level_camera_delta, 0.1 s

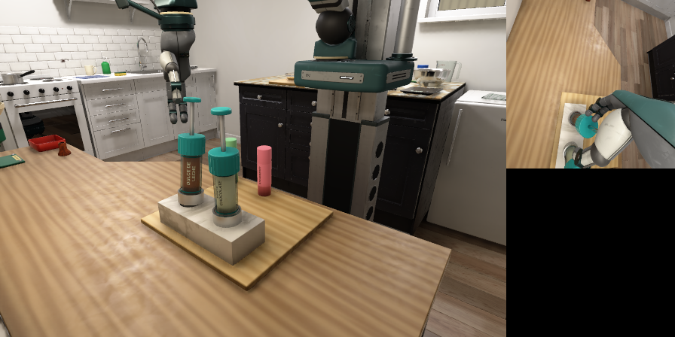R -143 104 559, 13 80 -59, -17 60 78, 60, tips 13 9 122, 26 84 127, 6 85 126. Base. Camera 365, -1 38 92, 100 2 0

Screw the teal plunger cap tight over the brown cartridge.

R500499500500500500499t501500501i499499499m500500500 B500500500
